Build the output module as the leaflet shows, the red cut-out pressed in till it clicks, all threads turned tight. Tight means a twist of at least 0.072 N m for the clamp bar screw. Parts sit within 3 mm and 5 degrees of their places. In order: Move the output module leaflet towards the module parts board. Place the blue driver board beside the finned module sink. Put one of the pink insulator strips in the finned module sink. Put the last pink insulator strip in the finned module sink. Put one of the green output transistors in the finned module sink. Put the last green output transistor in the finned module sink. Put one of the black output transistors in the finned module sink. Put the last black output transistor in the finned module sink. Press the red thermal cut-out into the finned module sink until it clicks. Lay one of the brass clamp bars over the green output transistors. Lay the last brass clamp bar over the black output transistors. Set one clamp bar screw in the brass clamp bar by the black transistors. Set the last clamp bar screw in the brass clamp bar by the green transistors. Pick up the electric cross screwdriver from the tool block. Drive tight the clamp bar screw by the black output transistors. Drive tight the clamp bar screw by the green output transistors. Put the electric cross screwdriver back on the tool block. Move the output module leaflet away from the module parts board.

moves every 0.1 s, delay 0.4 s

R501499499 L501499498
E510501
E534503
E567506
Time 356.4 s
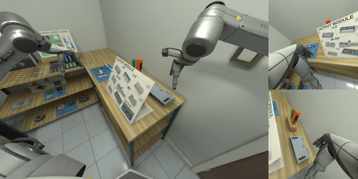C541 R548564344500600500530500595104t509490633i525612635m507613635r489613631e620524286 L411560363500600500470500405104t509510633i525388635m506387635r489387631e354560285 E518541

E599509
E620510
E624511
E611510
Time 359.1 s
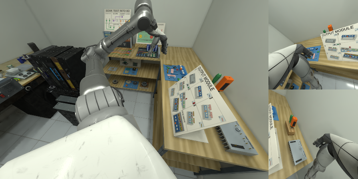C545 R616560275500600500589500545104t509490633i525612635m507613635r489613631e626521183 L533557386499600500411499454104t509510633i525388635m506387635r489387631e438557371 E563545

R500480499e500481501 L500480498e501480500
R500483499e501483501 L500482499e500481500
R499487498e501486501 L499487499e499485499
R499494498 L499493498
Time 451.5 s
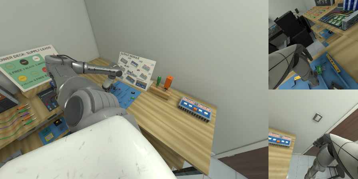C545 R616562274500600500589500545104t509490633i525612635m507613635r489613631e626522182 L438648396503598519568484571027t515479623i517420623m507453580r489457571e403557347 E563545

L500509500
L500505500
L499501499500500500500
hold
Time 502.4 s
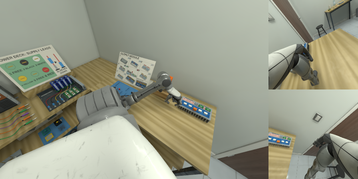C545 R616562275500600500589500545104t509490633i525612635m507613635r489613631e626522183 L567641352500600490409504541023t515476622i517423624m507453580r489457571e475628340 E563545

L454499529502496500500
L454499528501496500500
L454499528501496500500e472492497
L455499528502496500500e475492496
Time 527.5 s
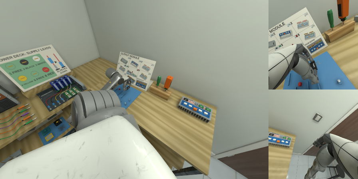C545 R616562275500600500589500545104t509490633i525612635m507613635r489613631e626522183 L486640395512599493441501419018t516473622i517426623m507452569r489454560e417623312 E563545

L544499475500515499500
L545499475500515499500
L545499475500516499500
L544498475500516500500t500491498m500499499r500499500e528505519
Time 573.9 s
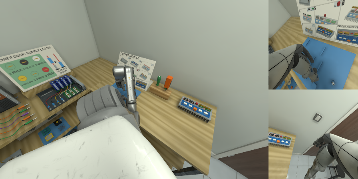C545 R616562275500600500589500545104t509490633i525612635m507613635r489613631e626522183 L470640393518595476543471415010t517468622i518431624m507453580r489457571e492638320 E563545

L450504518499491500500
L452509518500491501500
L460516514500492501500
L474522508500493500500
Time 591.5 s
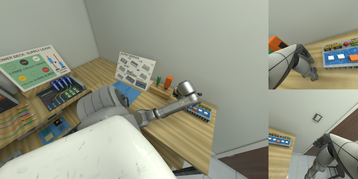C545 R616562275500600500589500545104t509490633i525612635m507613635r489613631e625522183 L581640361505599491482492402007t517466622i518432624m507453579r489457571e505636316 E563545

L444500496501483508500e503503465
L443501500501483507500e501502473
L443501502500483507500e501501481
L444500504499483507500e501500489
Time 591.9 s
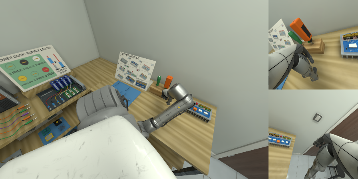C545 R616562275500600500589500545104t509490633i525612635m507613635r489613631e625522183 L558640357500600493507493401007t517466622i518432624m507453579r489457571e504642297 E563545

L445500507499483507500e500499495
L445500510499483507500e500499501
L445500512499483507500e501500507
L445500514499483506500e501500513
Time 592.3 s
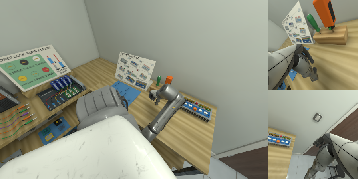C545 R616562275500600500589500545104t509490633i525612635m507613635r489613631e625522183 L534640357494599492532494406007t517466622i518432624m507453579r489457571e504643284 E563545

L446500515498483506500e499500517
L447502514498483506500e496500519
L449505513498484506500e492501519
L457510510498486505500
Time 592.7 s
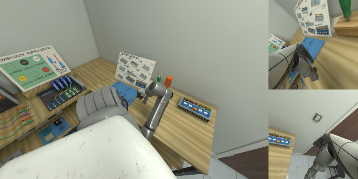C545 R616562275500600500589500545104t509490633i525612635m507613635r489613631e626522183 L511640360488599488555496417007t517466622i518432624m507453579r489457571e504643284 E563545

L467514507498489504500
L481515502499494503500e485504501
L492513499e485504496
L498508498e491502496
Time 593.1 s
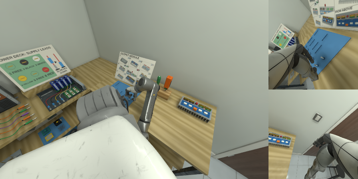C545 R616562275500600500589500545104t509490633i525612635m507613635r489613631e626522183 L488641366485597481574498433007t517466622i518432624m507453579r489457571e502643291 E563545

hold
hold
hold
hold
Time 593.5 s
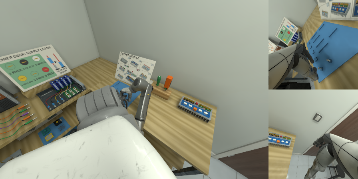C545 R616562275500600500589500545104t509490633i525612635m507613635r489613631e626522183 L479647368484596477581500441007t517466622i518432624m507453579r489457571e496645292 E563545

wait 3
L498506498500498500500e497501498
L496513497500496499500e493502495
L495516496501496499500e489502493
L496515496501497500500e488503493
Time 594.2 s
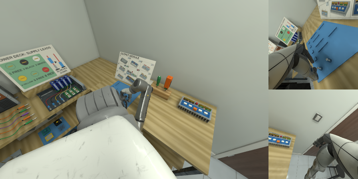C545 R616562275500600500589500545104t509490633i525612635m507613635r489613631e626522183 L479648367483596477581500441007t517466622i518432624m507453579r489457571e495645292 E563545

L497512497e489502495
L498509497e491502496
hold
L499501499
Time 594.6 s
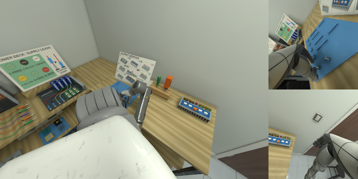C545 R616562275500600500589500545104t509490633i525612635m507613635r489613631e626522183 L478654366485596477584500445007t517466622i518432624m507453579r489457571e492646290 E563545

hold
L499499499
Lt500498500i500502500
Lt501495500i501505500
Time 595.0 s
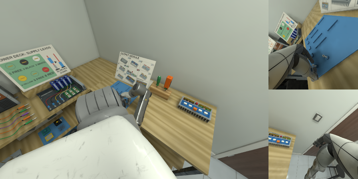C545 R616562275500600500589500545104t509490633i525612635m507613635r489613631e626522183 L478657366485596477584500446007t517466622i518432624m507453579r489457571e488646287 E563545

Lt501495500i501505500
Lt501495500i501505500
Lt501495500i500505500
Lt500499499i500501499
Li500501499r500499499
Lm500500499
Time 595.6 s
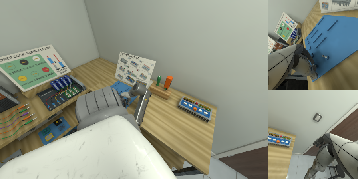C545 R616562275500600500589500545104t509490633i525612635m507613635r489613631e626522183 L478657366485596477584500446000t518461623i519437624m507453579r489457571e488646287 E563545

Lt500499500r500500498
Lr500500499
hold
hold
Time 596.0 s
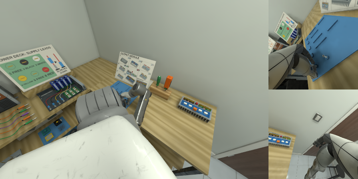C545 R616562275500600500589500545104t509490633i525612635m507613635r489613631e626522183 L478657366485596477584500446000t518460622i519438624m507453580r489456571e488646287 E563545

L499495499
L499490499e510498504
L500486500e515497505
L501483499500501500500e515496505
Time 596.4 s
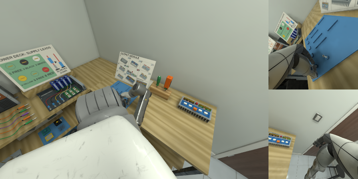C545 R616562275500600500589500545104t509490633i525612635m507613635r489613631e626522183 L478657366485596477584500446000t518460622i519438624m507453579r489456570e488646287 E563545

L503475499500505500500e516496506
L508468498500510500500e519496507
L521467497500514500500e524494506
L534470496500516500500e527493503
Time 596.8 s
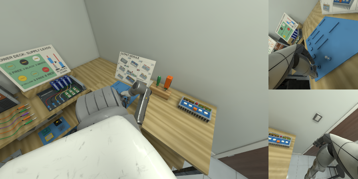C545 R616562275500600500589500545104t509490633i525612635m507613635r489613631e626522183 L478653366485596477584500445000t518460622i519438624m507453579r489456570e491646289 E563545

L543479496500516501500e523493498
L548488495500516501500e517495494
L549495495500516500500e511496493
L549498495499516499500e508497494
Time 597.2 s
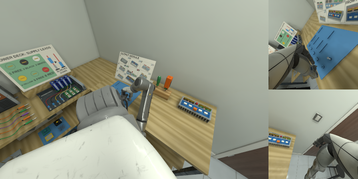C545 R616562275500600500589500545104t509490633i525612635m507613635r489613631e626522183 L484640365482596480574500433000t518460622i519438624m507453579r489456570e500644291 E563545

L550500495499516499500e507497496
L550501495500516499500e507498499
L550501496500516499500e507498502
L550500496500516499500e507497505
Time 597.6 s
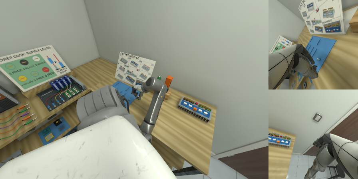C545 R616562275500600500589500545104t509490633i525612635m507613635r489613631e625522183 L504635364476596485555501417000t518460622i519438624m507453579r489456570e507642289 E563545

L550500497500516499500e506497509
L550500498499516498500e506497513
L549500499499516498500e507496516
L549500500500516499500e507495519
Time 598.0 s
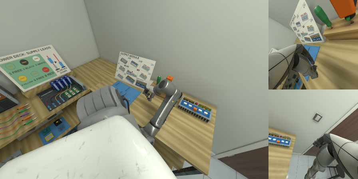C545 R616562275500600500589500545104t509490633i525612635m507613635r489613631e625522183 L526635362473596491534501406000t518460622i519438624m507453579r489456570e509641288 E563545

L549500501500516499500e509494518
L549500501500517499500e514491513
L549500502500517498500e518490509
L549500503499516498500e519489508
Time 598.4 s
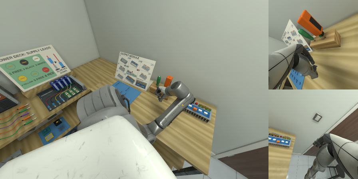C545 R616562275500600500589500545104t509490633i525612635m507613635r489613631e625522183 L548635362472596497510500401000t518460622i519438624m507453579r489456570e512639293 E563545

L549500504499516498500e517488514
L549500504500516499500e516488517
L548501505500516499500
L549501505500517498500
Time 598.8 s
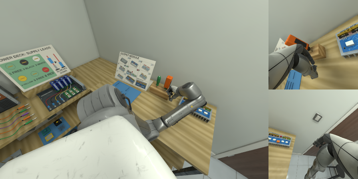C545 R616562275500600500589500545104t509490633i525612635m507613635r489613631e625522183 L570635363472596504486500401000t518460622i519438624m507453579r489456570e518636299 E563545

L548501505500516498500
L546503505500516498500
L540506505500514498500e512486514
L531510504500511499500e504489520
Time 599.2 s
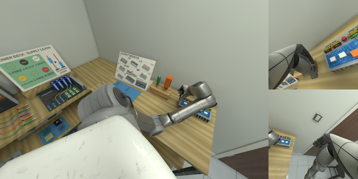C545 R616562275500600500589500545104t509490633i525612635m507613635r489613631e625522183 L591635365473596510462500407000t518460622i519438624m507453579r489456570e525630305 E563545

L517513503499507499500e497494521
L506513501499503498500e492499516
L500509500e494501509
hold
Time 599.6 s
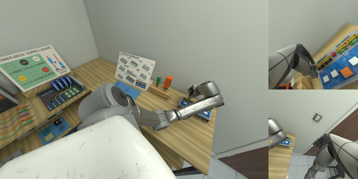C545 R616562274500600500589500545104t509490633i525612635m507613635r489613631e625522183 L610637368476596516443500418000t518460622i519438624m507453579r489456570e532624310 E563545

hold
hold
hold
hold
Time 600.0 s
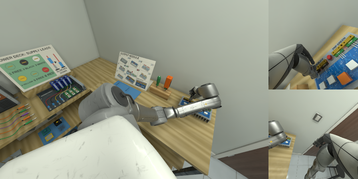C545 R615562274500600500589500545104t509490633i525612635m507613635r489613631e625522183 L614642368478596517440500420000t518460622i519438624m507453579r489456570e531623316 E563545

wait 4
L499500498504500503500e500496507
L499501498507500505500e499495512
L499502499505500504500e499495511
L499502499
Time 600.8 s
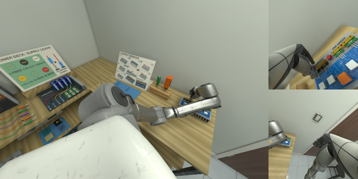C545 R616562274500600500589500545104t509490633i525612635m507613635r489613631e625522183 L614642368478596517440500420000t518460622i519438624m507453579r489456570e530623316 E563545

L499501500e499497508
L499501500e499497509
L499501500e500497506
L499501501
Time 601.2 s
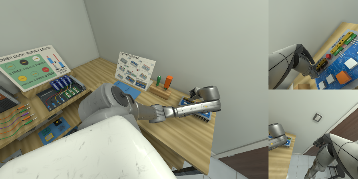C545 R616562274500600500589500545104t509490633i525612635m507613635r489613631e625522183 L613643368474594523440502420000t518460622i519438624m507453579r489456570e529622320 E563545

L499501500
L499501500
L499502499
L499502499
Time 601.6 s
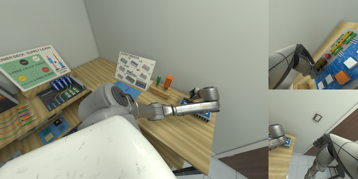C545 R616562274500600500589500545104t509490633i525612635m507613635r489613631e625522183 L613644368473594523440502420000t518460622i519438624m507453579r489456570e528622322 E563545

L499503499
L499503499
L499503499
L499503500
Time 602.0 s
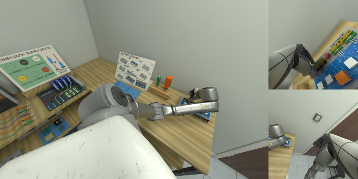C545 R616562274500600500589500545104t509490633i525612635m507613635r489613631e625522183 L613645368473594523440502420000t518460622i519438624m507453579r489456570e528622322 E563545

hold
hold
L499499499
hold
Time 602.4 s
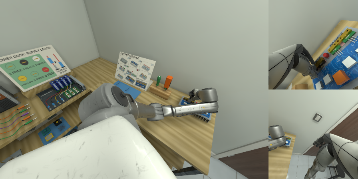C545 R616562274500600500589500545104t509490633i525612635m507613635r489613631e625522183 L613646368473594523440502420000t518460622i519438624m507453579r489456570e528622322 E563545

hold
Lt500499500
Lt500501500i500499500
hold
Lt500502500i500499500
Li500498500
Lt499503500i499497500
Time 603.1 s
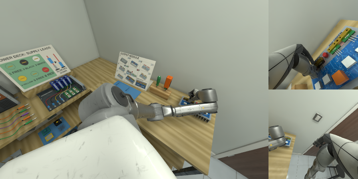C545 R616562274500600500589500545104t509490633i525612635m507613635r489613631e625522183 L613647368473594523440502420000t518460622i519438624m507453579r489456570e528622322 E563545

Lt499504500i499496500
Lm500500501r500500501
hold
Lr500500501
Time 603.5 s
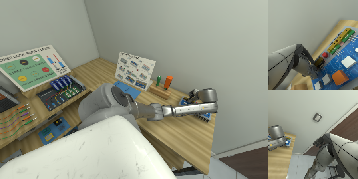C545 R616562274500600500589500545104t509490633i525612635m507613635r489613631e625522183 L613647368473594523440502420001t518462622i519436624m507453579r489456570e527622322 E563545

Lr500500501
hold
Lm500500501
L499496500
L498488500
L494481499500502500500
L478483499500507500500
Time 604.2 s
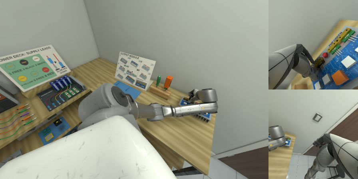C545 R616562274500600500589500545104t509490633i525612635m507613635r489613631e625522183 L613647368473594523440502420007t517466622i518432624m507453579r489456571e527622322 E563545

L460489499500513500500
L449495499499517499500
L445498500499518500500e441519513
L445499500499518500500
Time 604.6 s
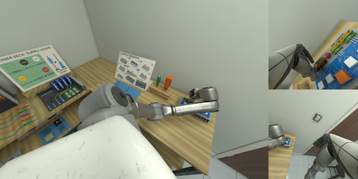C545 R616562274500600500589500545104t509490633i525612635m507613635r489613631e625522183 L612643368474594523439502421007t517466622i518432624m507453580r489456571e527622323 E563545

L445500499499517500500
L445500499499517501500
L445500500499518501500
L445499501498518500500
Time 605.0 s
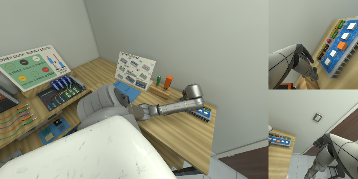C545 R616562274500600500589500545104t509490633i525612635m507613635r489613631e625522183 L594640368481594528422503437007t517466622i518432624m507453580r489456571e506631327 E563545

L445499502498518500500
L445500502499518501500
L445500502499518501500
L446500503498518501500
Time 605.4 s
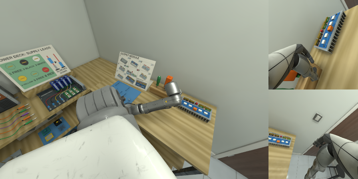C545 R616562275500600500589500545104t509490633i525612635m507613635r489613631e625522183 L571640368489594532408502460007t517466622i518432624m507453580r489456571e478635330 E563545

L446499504498517501500
L445499504499517500500
L445499504499518500500e438460495
L446499504499518501500e444456495
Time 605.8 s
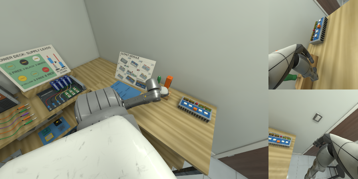C545 R616562275500600500589500545104t509490633i525612635m507613635r489613631e626522183 L548640369497595532401502486007t517466622i518432624m507453580r489456571e448629332 E563545

L447499505499518501500e450453495
L447500505498517501500e457453493
L447500505498517501500e464457492
L448502506499517501500e473464492
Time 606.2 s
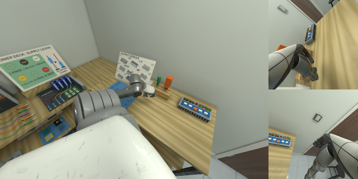C545 R616562275500600500589500545104t509490633i525612635m507613635r489613631e626522183 L525640371505595531401501513007t517466622i518432624m507453580r489456571e420614331 E563545

L452505506499516501500
L461511506499514501500
L472515505500511501500
L485516503500506501500
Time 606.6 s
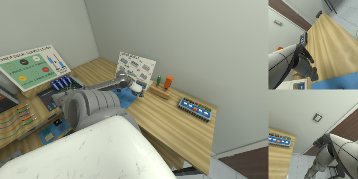C545 R616562275500600500589500545104t509490633i525612635m507613635r489613631e626522183 L503640373512596527408501539007t517466622i518432624m507453580r489456571e400594327 E563545

L495514501
L500507500
L500502499500500501500
hold
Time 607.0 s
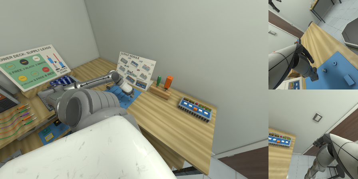C545 R616562275500600500589500545104t509490633i525612635m507613635r489613631e626522183 L487645375517596524418501557007t517466622i518432624m507453580r489456571e394587324 E563545

hold
hold
hold
hold
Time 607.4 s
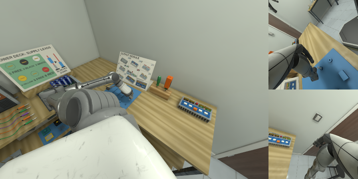C545 R616562275500600500589500545104t509490633i525612635m507613635r489613631e626522183 L486649376517596523419500559007t517466622i518432624m507453580r489456571e395588324 E563545

hold
hold
L500498498
hold
L500499499
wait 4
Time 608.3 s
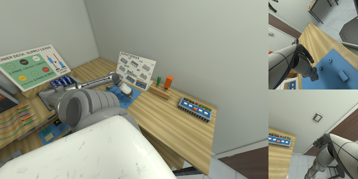C545 R616562275500600500589500545104t509490633i525612635m507613635r489613631e626522183 L486649376516596523419500559007t517466622i518432624m507453580r489456571e395588324 E563545

hold
L500505499500498500500
L501512500500496500500
L501514501500497500500
L502514501500498500500
L502511502
L501508501
L500503500
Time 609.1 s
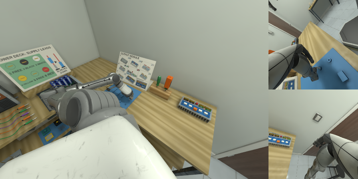C545 R616562275500600500589500545104t509490633i525612635m507613635r489613631e626522183 L486652376516596523417500556007t517466622i518432624m507453580r489456571e395590324 E563545

hold
hold
Lt500498500i500502500
Lt501495500i501506500
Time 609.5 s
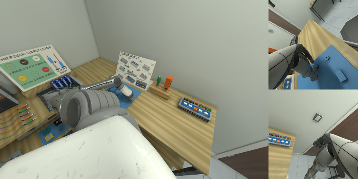C545 R616562275500600500589500545104t509490633i525612635m507613635r489613631e626522183 L487657377515596523416500555007t517466622i518432624m507453580r489456571e397593324 E563545

Lt501495500
Lt501494500i501506500
Lt501495500i500506500
Lt500499499i500502499
Lm500499499r500500499
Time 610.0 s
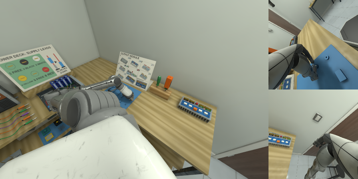C545 R616562275500600500589500545104t509490633i525612635m507613635r489613631e626522183 L487657377515596523416500555004t517464623i518434624m507453580r489456571e397593324 E563545

Lt500497499i500503498
Lm500500498
Li500502500r500500499
Lt500499500
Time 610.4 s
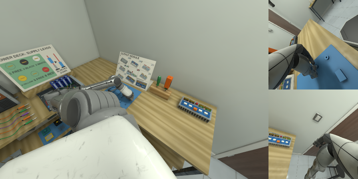C545 R616562275500600500589500545104t509490633i525612635m507613635r489613631e626522183 L487657377515596523416500555000t518459623i519439625m507453580r489456571e397593324 E563545

L500498499
L500494499
L500490499
L500487499
